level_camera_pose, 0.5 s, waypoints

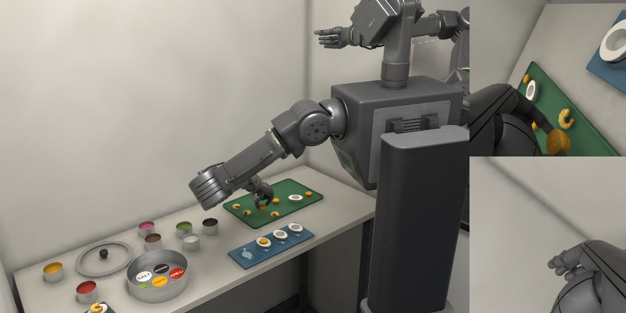R 273 216 1468, -94 2 33, 33 25 91, 81, tips 13 -10 103, 18 89 104, 3 90 105, -11 90 102, -24 88 86. L 57 791 1343, -15 95 26, -87 0 -49, 12, tips 13 -22 104, 13 -58 105, 5 -37 58, -8 -34 51, -18 -34 46. Base. Camera 871, -2 40 91, 100 6 0
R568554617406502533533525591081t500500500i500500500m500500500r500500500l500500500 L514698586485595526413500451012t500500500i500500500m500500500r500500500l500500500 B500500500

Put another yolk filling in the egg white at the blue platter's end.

R568554617406502534533525591081 L539697568491595529404500471000t500497499i501503499
